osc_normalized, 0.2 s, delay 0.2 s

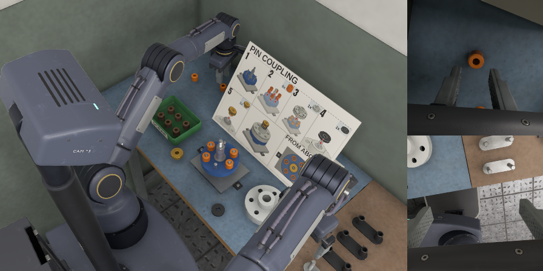R 352 -229 276, 0 0 -100, 0 -100 0, 110. L 618 406 64, -1 0 -100, -94 -35 1, 34. Base. Camera -32 -420 1133, 34 49 -80, 82 -57 0

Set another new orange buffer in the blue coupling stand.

[0.000, 0.000, 0.000, 0.000, 0.000, 0.000, -1.00, 0.002, -0.003, -0.006, -0.002, 0.005, -0.002, 0.37, 0.000, 0.000, 0.000]
